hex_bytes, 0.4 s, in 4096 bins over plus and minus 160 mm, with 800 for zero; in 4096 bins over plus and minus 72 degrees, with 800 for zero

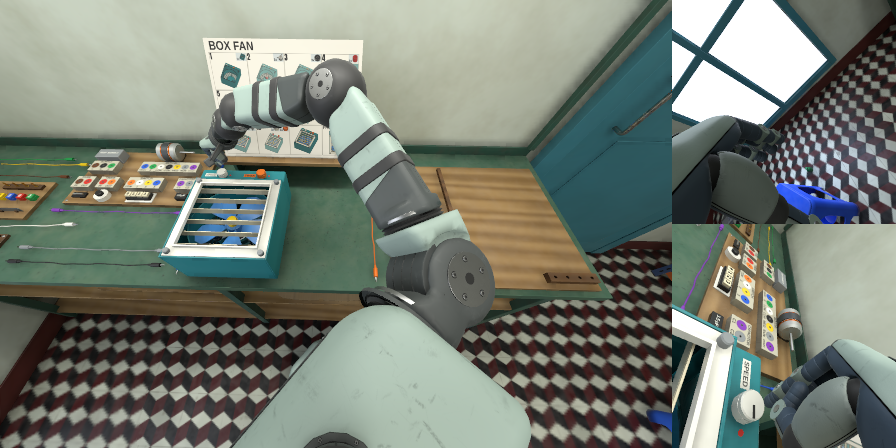R -341 475 513, -10 99 5, -85 -11 52, 0, tips 18 38 68, 15 41 105, 5 36 62, -8 34 55. L -462 471 -445, 0 100 0, 99 0 15, 81, tips 13 10 103, 18 -89 104, 3 -89 105, -11 -90 102. Base. Head -48 57. Camera 639, 0 84 54, 100 0 0

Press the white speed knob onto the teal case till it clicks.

7F98088AD800800800FFF800800800800800800800800800800800800800800800800800800000800800800800800800800800800800800800800800800800800
